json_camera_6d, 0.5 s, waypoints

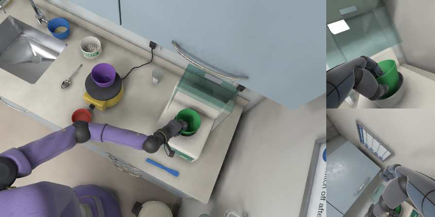R 5 367 453, -21 -93 28, 97 -17 17, 83, tips 17 -11 104, 26 92 107, 7 92 107. L 84 99 1037, 38 18 91, -52 86 4, 11, tips 17 -26 105, 26 -52 106, 7 -52 106. Camera 1190, 12 -36 -92
{"right": {"position": [0.005, 0.367, 0.453], "rotation": [0.107, -0.312, -0.944, 0.971, -0.171, 0.167], "gripper": 0.083, "thumb": [0.017, -0.011, 0.104], "index": [0.026, 0.092, 0.107], "middle": [0.007, 0.092, 0.107]}, "left": {"position": [0.084, 0.099, 1.037], "rotation": [0.767, 0.485, -0.420, -0.517, 0.855, 0.043], "gripper": 0.011, "thumb": [0.017, -0.026, 0.105], "index": [0.026, -0.052, 0.106], "middle": [0.007, -0.052, 0.106]}}

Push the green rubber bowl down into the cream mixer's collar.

{"right": {"position": [0.005, 0.367, 0.453], "rotation": [0.108, -0.317, -0.942, 0.971, -0.169, 0.168], "gripper": 0.083, "thumb": [0.017, -0.011, 0.104], "index": [0.026, 0.092, 0.107], "middle": [0.007, 0.092, 0.107]}, "left": {"position": [0.071, 0.106, 0.966], "rotation": [0.768, 0.485, -0.419, -0.516, 0.855, 0.043], "gripper": 0.065, "thumb": [0.017, 0.000, 0.105], "index": [0.026, -0.080, 0.107], "middle": [0.007, -0.080, 0.107]}}
